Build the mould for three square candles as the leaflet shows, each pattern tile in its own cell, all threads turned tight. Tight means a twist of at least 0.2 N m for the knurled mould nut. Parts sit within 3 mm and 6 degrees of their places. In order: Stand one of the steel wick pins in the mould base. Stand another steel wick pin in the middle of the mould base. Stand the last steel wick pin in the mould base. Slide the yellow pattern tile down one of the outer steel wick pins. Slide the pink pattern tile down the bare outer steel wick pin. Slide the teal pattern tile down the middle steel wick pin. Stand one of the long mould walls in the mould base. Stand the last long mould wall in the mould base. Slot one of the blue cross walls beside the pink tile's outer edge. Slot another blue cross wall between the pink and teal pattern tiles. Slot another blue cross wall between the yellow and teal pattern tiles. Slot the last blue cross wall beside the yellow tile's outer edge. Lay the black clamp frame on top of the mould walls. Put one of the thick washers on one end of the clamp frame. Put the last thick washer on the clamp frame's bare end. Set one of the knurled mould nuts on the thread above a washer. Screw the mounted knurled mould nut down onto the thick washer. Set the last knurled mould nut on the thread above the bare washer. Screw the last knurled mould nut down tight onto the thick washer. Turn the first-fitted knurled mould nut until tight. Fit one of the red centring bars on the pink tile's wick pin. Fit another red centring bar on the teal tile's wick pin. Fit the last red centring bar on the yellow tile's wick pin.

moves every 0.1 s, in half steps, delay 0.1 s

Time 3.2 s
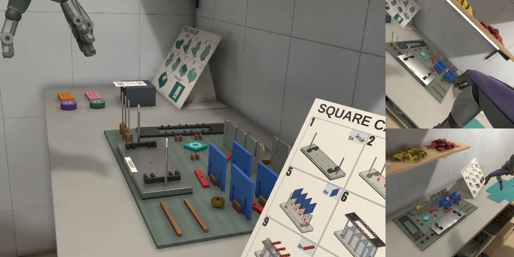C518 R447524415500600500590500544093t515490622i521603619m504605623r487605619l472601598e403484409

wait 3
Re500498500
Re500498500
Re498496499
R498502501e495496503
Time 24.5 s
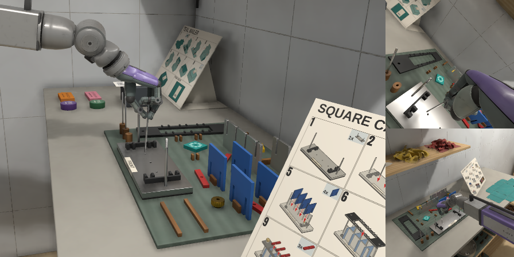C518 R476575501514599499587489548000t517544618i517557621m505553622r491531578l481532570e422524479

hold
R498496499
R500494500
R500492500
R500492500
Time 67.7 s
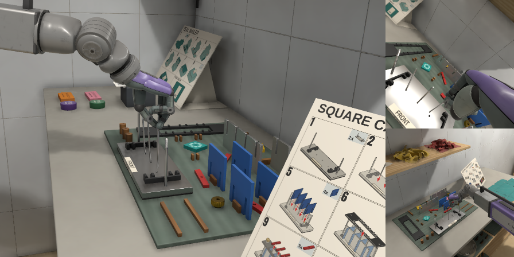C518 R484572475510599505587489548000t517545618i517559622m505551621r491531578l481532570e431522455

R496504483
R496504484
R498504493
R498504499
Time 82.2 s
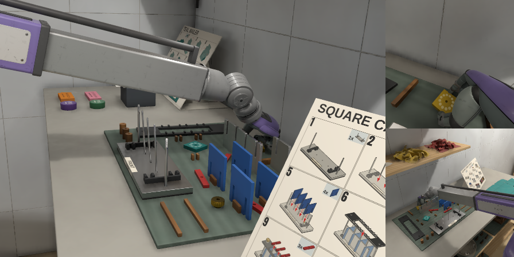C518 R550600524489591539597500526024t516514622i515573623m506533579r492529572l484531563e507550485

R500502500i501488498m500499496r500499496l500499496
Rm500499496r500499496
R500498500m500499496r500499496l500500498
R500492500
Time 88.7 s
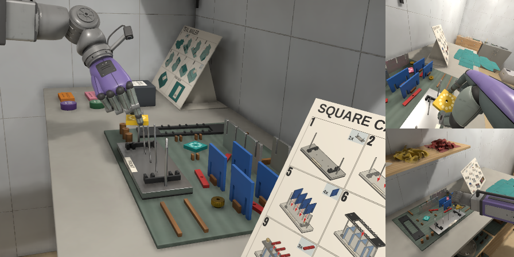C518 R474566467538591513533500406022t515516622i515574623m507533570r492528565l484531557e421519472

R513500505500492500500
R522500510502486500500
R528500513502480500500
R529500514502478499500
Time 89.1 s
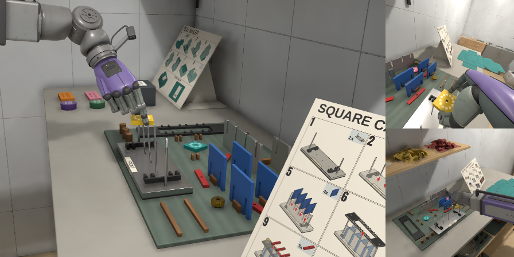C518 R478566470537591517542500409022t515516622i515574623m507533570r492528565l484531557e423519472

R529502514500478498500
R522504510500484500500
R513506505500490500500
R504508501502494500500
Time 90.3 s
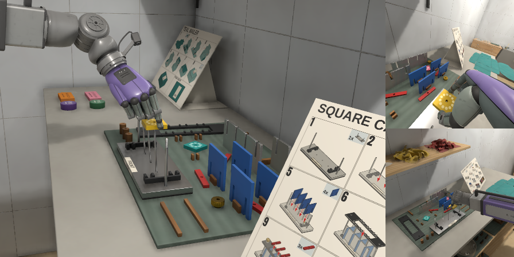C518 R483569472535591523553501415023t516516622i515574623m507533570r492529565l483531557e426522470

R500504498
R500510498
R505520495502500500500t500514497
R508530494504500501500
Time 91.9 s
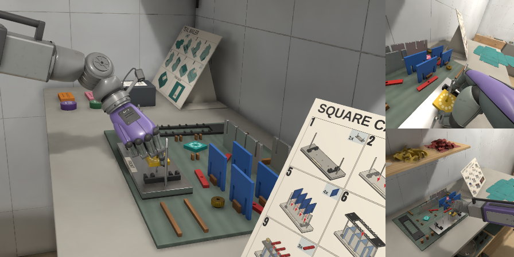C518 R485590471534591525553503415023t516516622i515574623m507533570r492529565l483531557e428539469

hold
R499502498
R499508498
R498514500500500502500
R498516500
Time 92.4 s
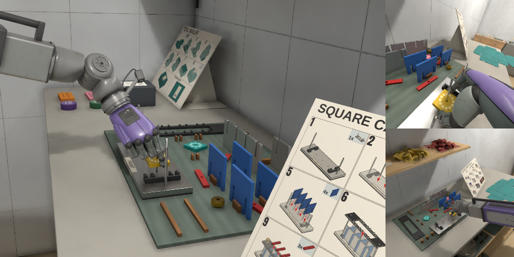C518 R485591471534591525553504415023t516516622i515574623m507533570r492529565l483531557e429540469

R499516498
R499514498
R499510498
R500506500
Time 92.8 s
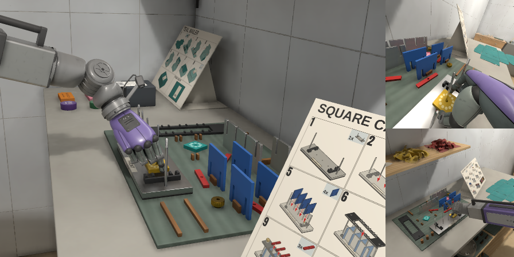C518 R484595471533591525553504415023t516516622i515574623m507533570r492529565l483531557e429542469

Rt500514497i502486498
hold
R499498498
hold
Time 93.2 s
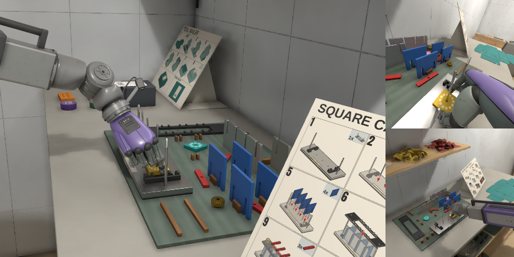C518 R484595471533591525553504415022t515516622i515574623m507533570r492529565l483531557e429543469

hold
Rt501507499i501493499r500500499l500500501
Rt501500500i499500500r500500499l500500499
Rt500499500i500501500r499500500l501500500
Rt500499500r499500500l501500500
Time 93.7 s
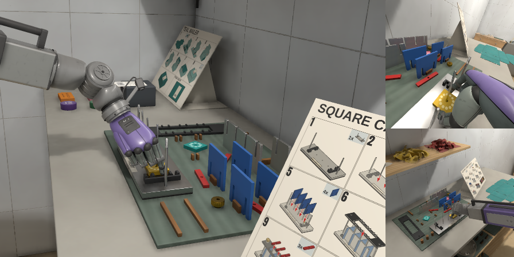C518 R484595471533591525553504415025t515515622i515577623m507533570r492529565l483531556e429543469

Rt500499500i501500500r500501500
Rt500499500r501500500
Rt500496500i500503500r500500499
Rt500497500m500500501r500499500l500500501
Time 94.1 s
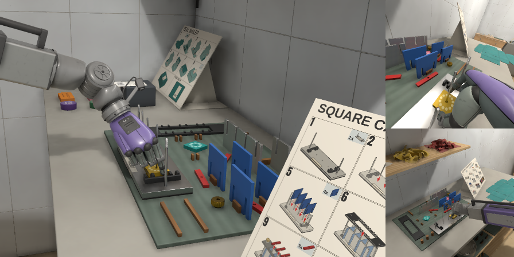C518 R484595471533591525553504415027t515513622i516577623m507533570r492529565l483531556e429543469

Rt500499500i500504500m500501506r499500503l500500505
Rt500501500m499501511r500500503l499500505
R500496498i500502500m499502511r499502508l499501509
R500490498t500501500m499503510l500500505
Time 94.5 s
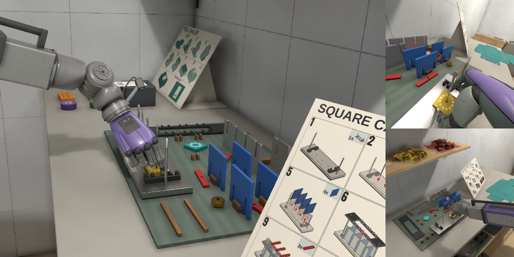C518 R484595471533591525553504415030t515512622i516581623m506534580r492529570l482531561e429543469

R495482497r500501505l501500506
R487472493r500501503l500500505
R479464486m500501502r500501503l500502506
R470460480r500501503l500502504
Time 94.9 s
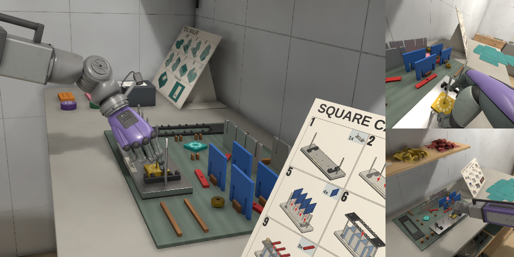C518 R482590470533591525553504415031t515513622i516582623m506536585r491531576l482531568e427538468

R468464479l500501502
R473472483m500500501l500500501
R484482490l500500501
R493490494
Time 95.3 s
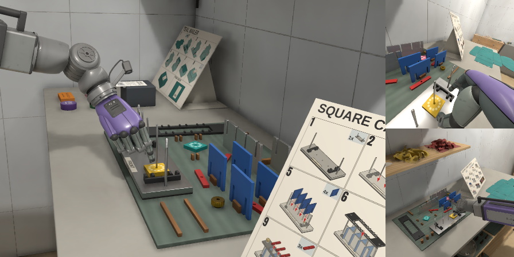C518 R477584467533591525553504415031t515513622i516582623m506536587r492531578l482532570e421533465

hold
hold
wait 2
R499482498i499501500
R499462498t500497500i499503500
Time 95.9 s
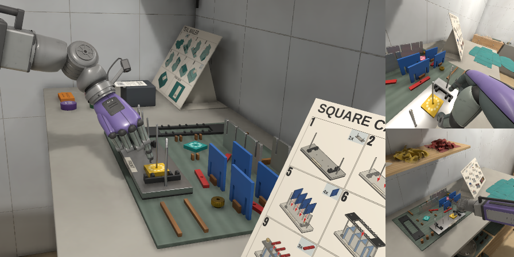C518 R477583467533591525553504415031t515513622i515582623m506536587r492531578l482532570e421532465

R500434498
R500416500i500502500
R500422500
R498446500
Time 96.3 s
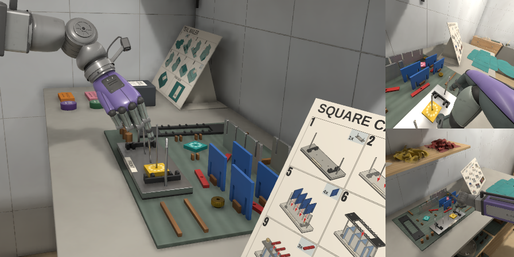C518 R477567467533591525553504415036t515510622i515585623m506536587r492531578l482532570e421520464

R499472498
hold
R500498498
hold
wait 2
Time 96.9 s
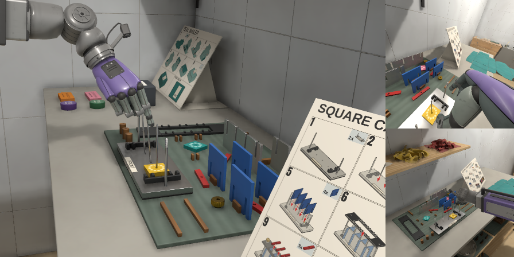C518 R477565467533591525553504415036t515510622i515585623m506536587r492531578l482532570e420518464

hold
R498500500
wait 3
B504500500
B514498500
B526497500
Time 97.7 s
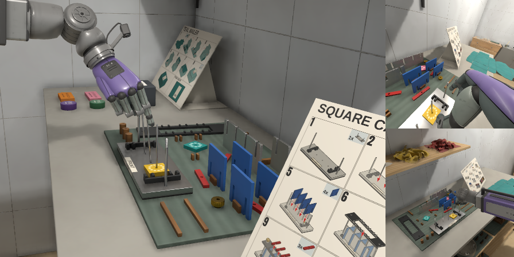C518 R478565468533591525553504415036t515510622i515585623m506536587r492531578l482532570e423518465

R506504500 B530496500
B524497500
hold
hold
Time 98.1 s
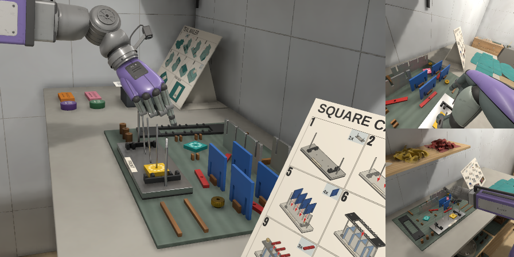C518 R489566471533591525553504415036t515510622i515585623m506536587r492531578l482532570e432518468

hold
hold
hold
hold
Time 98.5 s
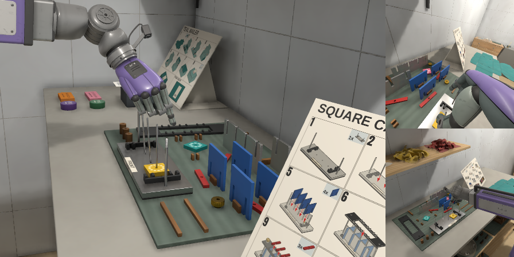C518 R488566471533591525553504415036t515510622i515585623m506536587r492531578l482532570e432518468

hold
R511498497498498501500
R529500493495494505500
R554502489492488508500
R574506484487484511500
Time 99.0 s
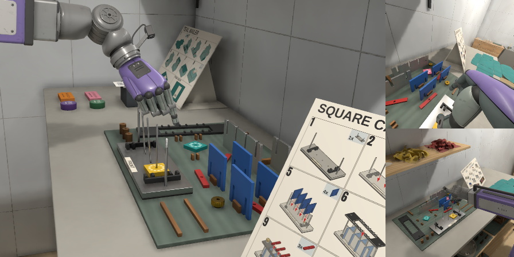C518 R492566470530592523556503417036t515510622i515585623m506536587r492531578l482532570e438518468

R589510482484480513500
R596514479482478514500
R600516480482476514500
R600516480482478514500
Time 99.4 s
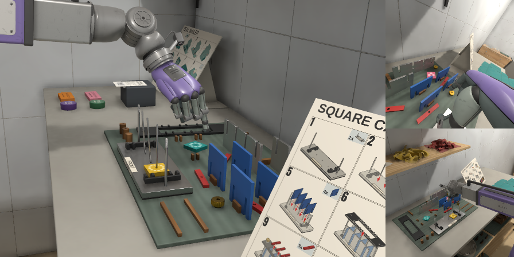C518 R512569466516597515568500427036t515510622i515585623m506536587r492531578l482532570e459519467

R600516480482478514500
R600518480482478512500
R602518481482476512500
R600518480482476514500
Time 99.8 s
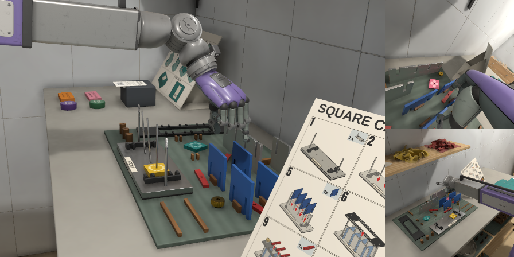C518 R530573462506600506578499437036t515510622i515585623m506536587r492531578l482532570e482521466

R594522481482478514500
R585530483483480510500
R565538488488486507500
R541542492493490504500
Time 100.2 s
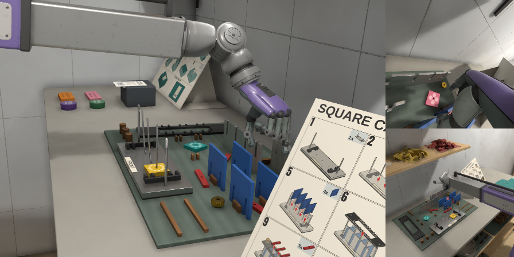C518 R549579458496600493587500450036t515510622i515585623m506536587r492531578l482532570e501526466

R520534495
R505522497498498500500
R498510500
hold
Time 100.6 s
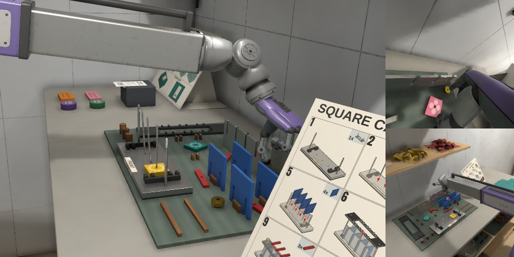C518 R552585458495599491588500452036t515510622i515585623m506536587r492531578l482532570e504531466

hold
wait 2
R500502498
R502510499
R502524500
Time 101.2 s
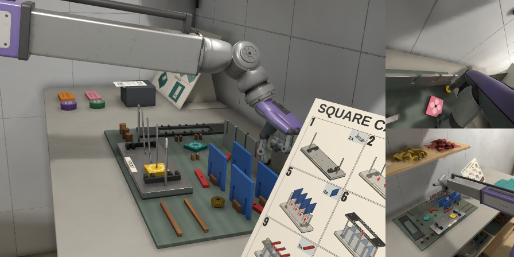C518 R552586458495599491588500452036t515510622i515585623m506536587r492531578l482532570e504532466

R500534500
R498540500
R499542498
R499542498
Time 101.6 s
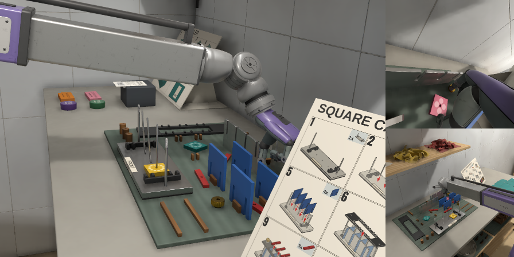C518 R553594458495599491588500452036t515510622i515585623m506536587r492531578l482532570e505539466

R498538500
R498528500
R498514500
hold
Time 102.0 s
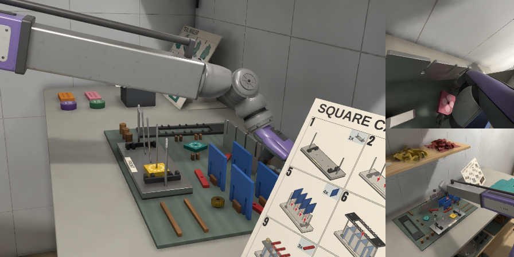C518 R553600458495599491588500452036t515510622i515585623m506536587r492531578l482532570e505544466

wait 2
Rt500503500i500496500
Rt500505500i500495500
Ri500495500
Rt500504500i500494500
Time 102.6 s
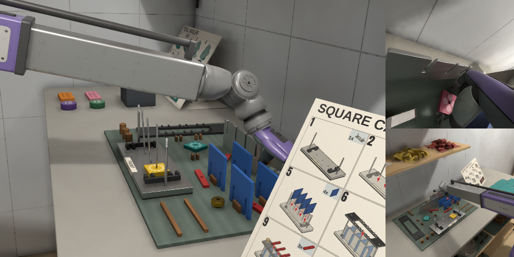C518 R552600458495599491588500452032t515511622i515580623m506536587r492531578l482532570e505544466

Ri500494500
Rt500504500i500495500
Rt500505500i500495500
Rt500506500
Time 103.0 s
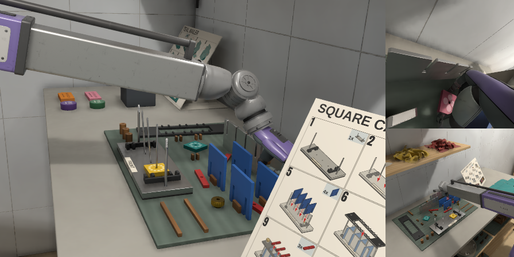C518 R552600458495600491588500452029t515512622i515575623m506536587r492531578l482532570e505544466

Rt500503500i500501500
Rt500506499i500496500m500500499r500500499
Rt500511498i500491499m500499496r500499496l501500497
Rt501514497i501487498m500498496l502499496
